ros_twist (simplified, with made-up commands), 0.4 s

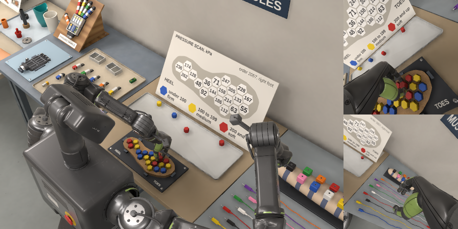R 423 -332 359, -18 3 -98, 98 -2 -18, 38, tips 15 21 124, 24 73 125, 6 73 125, -10 40 66, -21 39 59. L 412 117 43, -23 -1 -97, -97 -1 23, 7, tips 15 -31 125, 15 -62 126, 7 -44 69, -10 -41 61, -22 -40 55. Base. Camera -285 -708 1373, 48 51 -71, 70 -71 -4

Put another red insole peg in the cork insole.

right_twist: {linear: {x: 0.000, y: 0.000, z: 0.000}, angular: {x: 0.00, y: 0.00, z: 0.00}}
right_gripper: {position: 0.038}
right_thumb: {thumb_x: 0.000, thumb_y: 0.000, thumb_z: 0.000}
right_index: {index_x: 0.000, index_y: 0.000, index_z: 0.000}
right_middle: {middle_x: 0.000, middle_y: 0.000, middle_z: 0.000}
right_ring: {ring_x: 0.000, ring_y: 0.000, ring_z: 0.000}
right_little: {little_x: 0.000, little_y: 0.000, little_z: 0.000}
left_twist: {linear: {x: -0.001, y: -0.002, z: -0.008}, angular: {x: 0.00, y: 0.00, z: 0.02}}
left_gripper: {position: 0.000}
left_thumb: {thumb_x: 0.000, thumb_y: 0.000, thumb_z: 0.000}
left_index: {index_x: 0.000, index_y: 0.000, index_z: 0.000}
left_middle: {middle_x: 0.000, middle_y: 0.000, middle_z: 0.000}
left_ring: {ring_x: 0.000, ring_y: 0.000, ring_z: 0.000}
left_little: {little_x: 0.000, little_y: 0.000, little_z: 0.000}
cmd_vel: {linear: {x: 0.000, y: 0.000}, angular: {z: 0.000}}
